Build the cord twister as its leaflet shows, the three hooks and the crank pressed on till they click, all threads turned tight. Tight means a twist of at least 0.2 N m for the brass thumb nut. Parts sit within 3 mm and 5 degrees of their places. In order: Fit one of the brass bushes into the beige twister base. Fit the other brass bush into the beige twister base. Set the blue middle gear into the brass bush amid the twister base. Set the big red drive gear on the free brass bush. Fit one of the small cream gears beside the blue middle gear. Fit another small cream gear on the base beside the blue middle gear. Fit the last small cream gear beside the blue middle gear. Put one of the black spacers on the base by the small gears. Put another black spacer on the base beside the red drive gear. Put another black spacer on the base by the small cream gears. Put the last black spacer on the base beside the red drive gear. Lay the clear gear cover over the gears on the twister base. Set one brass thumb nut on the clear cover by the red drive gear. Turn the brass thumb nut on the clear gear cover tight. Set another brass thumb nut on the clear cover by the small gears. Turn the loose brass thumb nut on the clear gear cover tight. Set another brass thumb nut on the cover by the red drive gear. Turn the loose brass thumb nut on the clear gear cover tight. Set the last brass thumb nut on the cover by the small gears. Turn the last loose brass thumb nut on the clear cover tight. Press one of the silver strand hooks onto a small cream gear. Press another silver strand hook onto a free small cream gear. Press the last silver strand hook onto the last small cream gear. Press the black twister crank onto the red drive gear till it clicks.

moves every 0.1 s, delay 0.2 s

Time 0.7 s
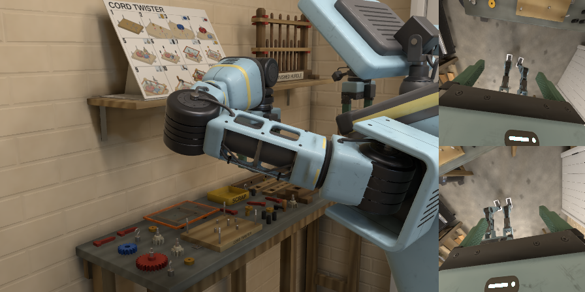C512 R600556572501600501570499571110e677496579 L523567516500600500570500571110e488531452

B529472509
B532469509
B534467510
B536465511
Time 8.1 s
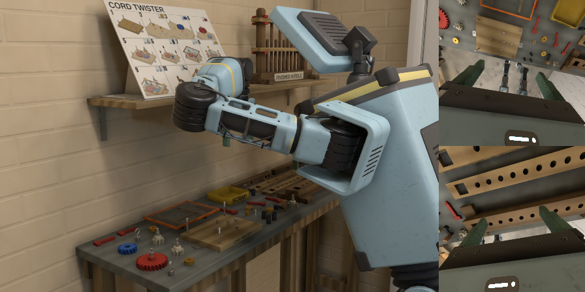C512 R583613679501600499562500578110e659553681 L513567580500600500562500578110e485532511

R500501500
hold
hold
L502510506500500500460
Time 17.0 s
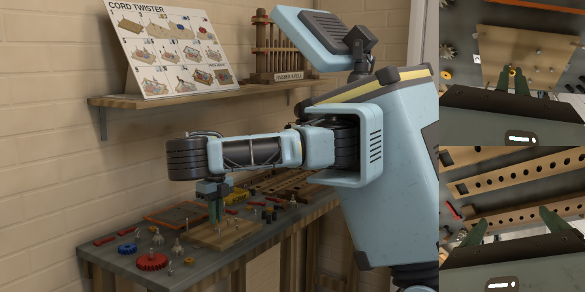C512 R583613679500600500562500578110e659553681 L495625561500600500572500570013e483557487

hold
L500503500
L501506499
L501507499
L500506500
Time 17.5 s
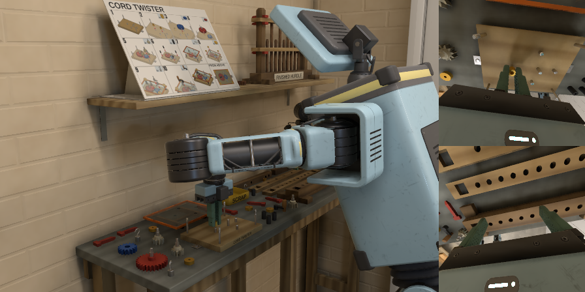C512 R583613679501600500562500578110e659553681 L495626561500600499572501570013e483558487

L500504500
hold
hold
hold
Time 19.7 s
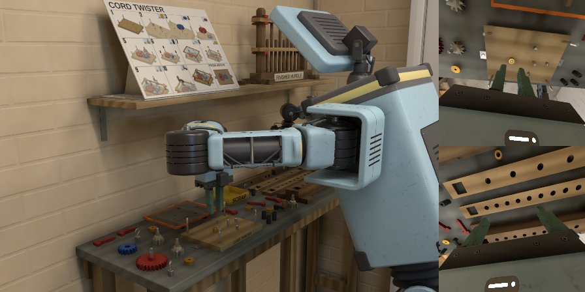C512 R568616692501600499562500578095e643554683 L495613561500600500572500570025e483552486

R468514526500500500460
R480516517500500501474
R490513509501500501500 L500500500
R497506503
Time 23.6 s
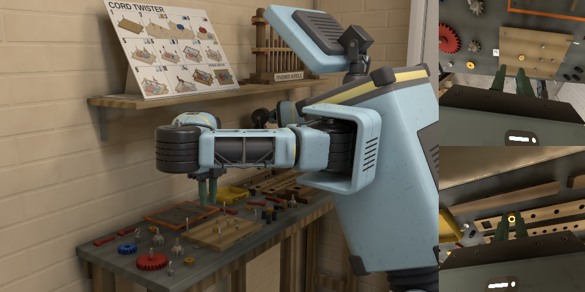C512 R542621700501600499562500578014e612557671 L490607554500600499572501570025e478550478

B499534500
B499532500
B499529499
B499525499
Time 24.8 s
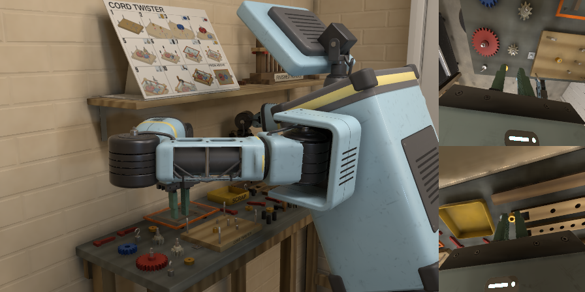C512 R526621678501600500562500578014e596557648 L472607531500600499572500569025e460550456

R498493491
R496487481
R493487465
R490492451
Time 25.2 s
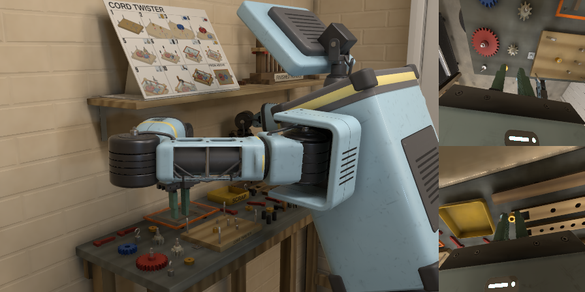C512 R525620676501600500562500578014e596557649 L472607531500600499572500569025e460550456

R489496444
R489499443
R489500443
R488500443
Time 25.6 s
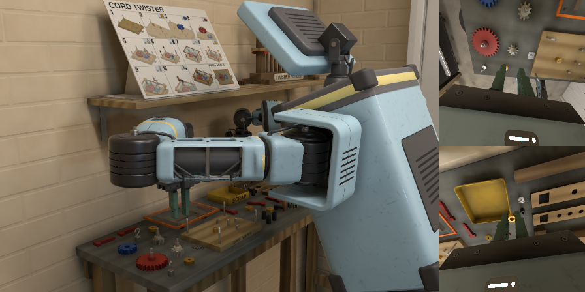C512 R522616657500600500562499578014e597555649 L472607531500600499572500569025e460550456

R488500443500500500500e482497494
R488501442
R489500443
R489500443
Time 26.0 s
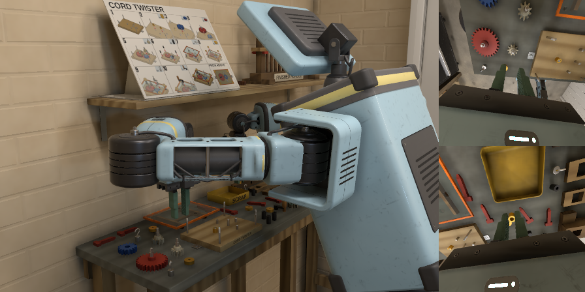C512 R517616631500600500562500578014e591554647 L472607531500600499572500569025e460550456

R489500443
R488500444
R488500443
R489502443
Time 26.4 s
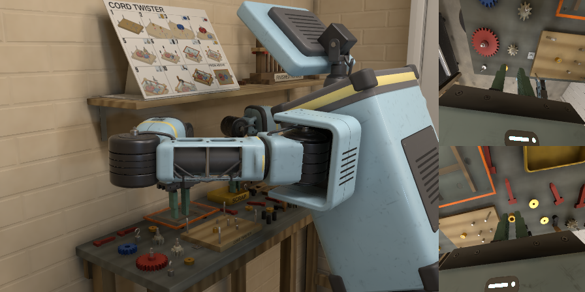C512 R512616606501600500562499578014e579555641 L472607531500600499572500569025e460550456

R490509447
R491515455e473506476
R494518472
R497517488
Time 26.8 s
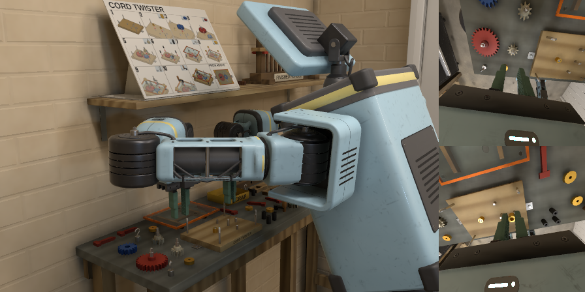C512 R508618581501600500562499578014e565557631 L472607531500600499572500569025e460550456

R500511496
hold
hold
hold
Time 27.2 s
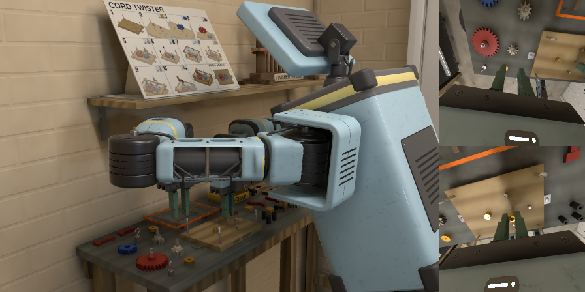C512 R506624573501600500562500578014e560560626 L472607531500600499572500569025e460550456

R500503502
R500506503
R500507502
R500506500
hold
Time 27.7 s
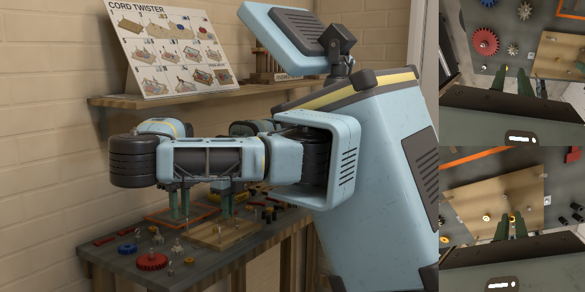C512 R506626574501600500562500578014e561560626 L472607531500600499572500569025e460550456

hold
R499501500
hold
hold
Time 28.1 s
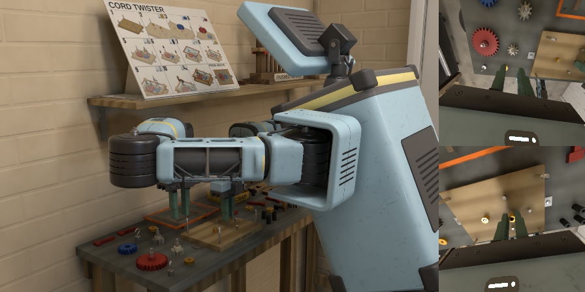C512 R506627574501600500562500578014e561561626 L472607531500600499572500569025e460550456

R500504500
R500509500
R500511500
R499509500
R499505500
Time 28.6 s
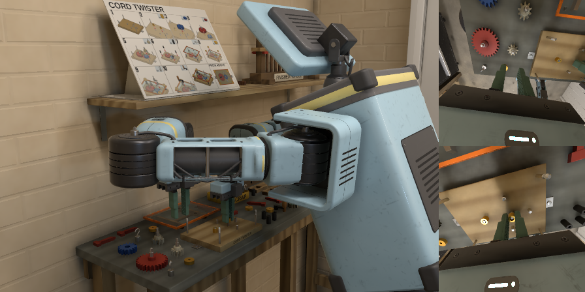C512 R506629574501600500562500578014e561562626 L472607531500600499572500569025e460550456

hold
hold
R500501500500500500511
hold
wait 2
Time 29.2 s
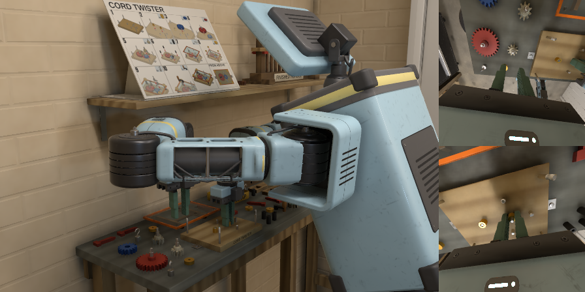C512 R506632574501600500562500578014e561564626 L472607531500600499572500569025e460550456

hold
hold
R500493500 L495501501500501500536
R500482500 L485504503500503500500
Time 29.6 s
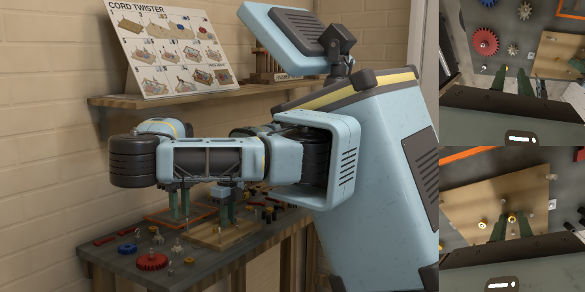C512 R506632574501600500562500578025e561564626 L472607531500600499572500569025e460550456

R507476506 L471508506500507500500
R518477517 L458511509500511500500
R530482528500500500506 L452513511500514500500
R540489536 L450514511500516500500e498503515
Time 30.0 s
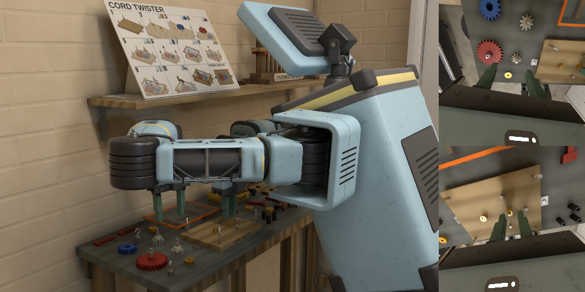C512 R509624576501600500562500578025e562560628 L463610533500600499577500564061e460551457

R546494540 L452515510500516501500
R547496541 L457516509501514501500
R547497540e558494525 L467518507500510501500
R547498540e560493520 L479519505500506501500
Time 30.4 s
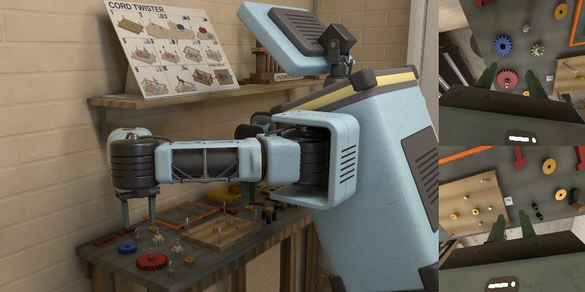C512 R526619592500600500562500578031e579557641 L442616537501600499590500544061e459553462

R546497541 L490514502500504501500
R547498541 L497507500
R546498540
R546501540 L500500500
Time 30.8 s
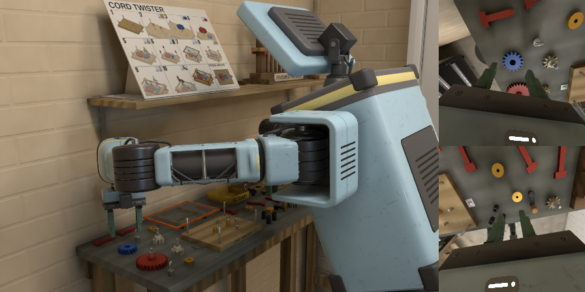C512 R547618610500600500562500578031e607555651 L434623538500600499593500536061e459557467

R538506533
R526513522
R513513511
R504506505
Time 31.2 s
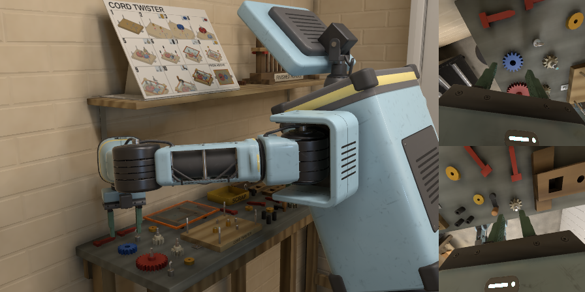C512 R565620625500600499562500578031e634555651 L434623539500600499593501536061e459557467

hold
R500500500
hold
L500504501500504500500
L501512501500513499500
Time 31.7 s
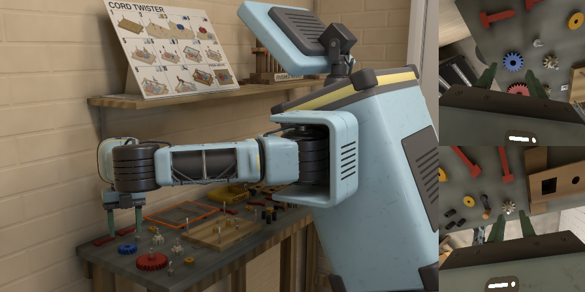C512 R567622627500600500562500578031e639556651 L434623538500600499593501536061e459557467

L502520501500517499500
L501525501501515500500
L501523500501510500500
L500516500
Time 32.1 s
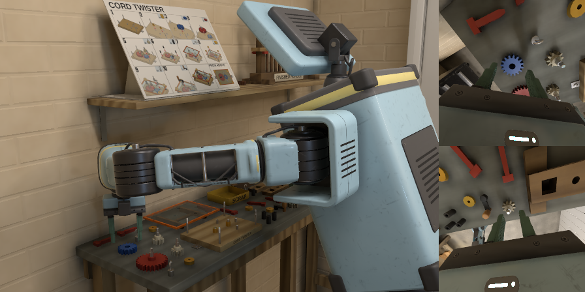C512 R567622627500600500562500578031e639556651 L434629539501600499598500519061e459559468

L500509500500501500460
L500503500500500500460
L500501500500500500460
L500500500500500500490
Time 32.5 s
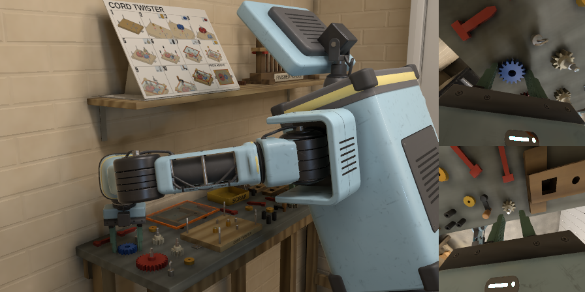C512 R567622627500600500562500578031e638556651 L434636539501600499599499512053e459563469

L500500500500500500490
L500500500500500500490
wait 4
L500487500
L501473501e499485497
L508462504e498480498
Re500497500 L517460507e499481498
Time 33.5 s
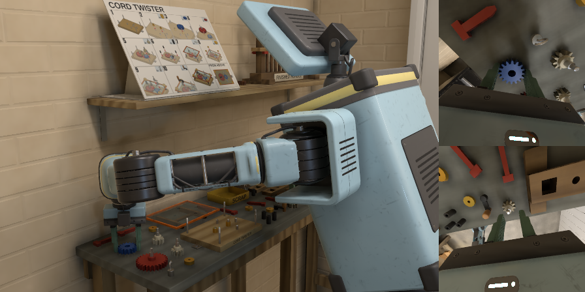C512 R567622627501600500562500578031e638556651 L434634539501600499599500512051e459562469

L529469513
L539479519
L548492522
L552496524
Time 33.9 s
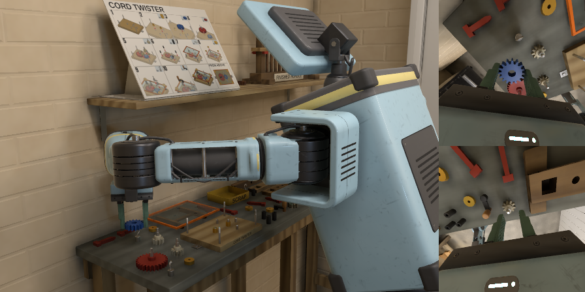C512 R567622627500600500562500578031e638555651 L441618542500600500599500512051e459555468

L554499525500500500500e501498525
L554500525e503497530
L555500525e505499534
L554500525e507500536
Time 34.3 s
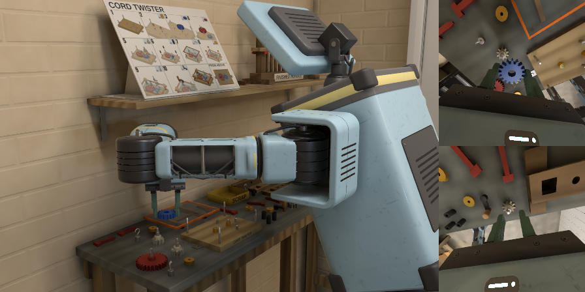C512 R567622627500600500562500578031e638555651 L464615553500600500599500512051e459554477

L554502525e509502538
L553502525e512503540
L548510522e514507537
L539518518e514511531
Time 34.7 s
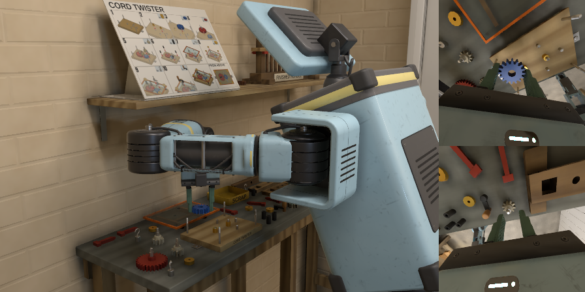C512 R567622627501600500562500578031e638555651 L487616565500600500599501512051e462554493

L524522511e509512519
L510521504
L502512501
hold
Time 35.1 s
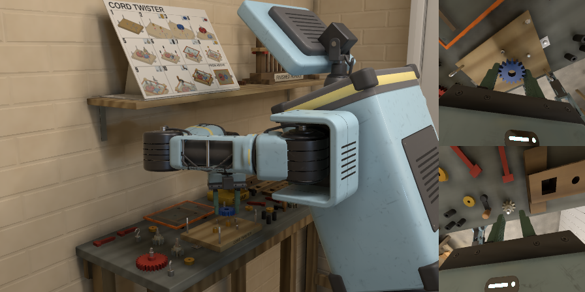C512 R567622627501600500562500578031e638555651 L504622573500600499599500512051e467558507

hold
hold
L500503500
L500506500
L500507500
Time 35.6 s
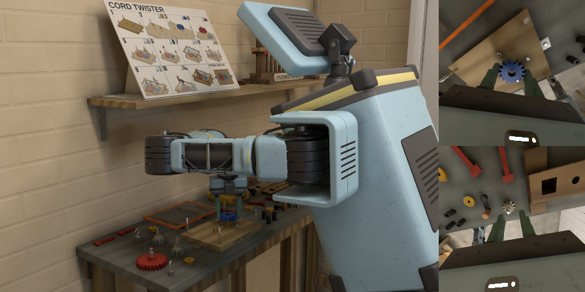C512 R567622627500600500562500578031e638555651 L505625573500600500599500512051e468560507

L500507500
hold
L500501500
hold
